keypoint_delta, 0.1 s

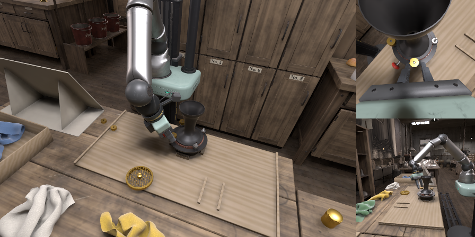R 3 518 550, 42 89 19, 41 0 -91, 29. Camera 610, 4 62 78, 100 -6 0

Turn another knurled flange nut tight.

R527500510501500496497500504
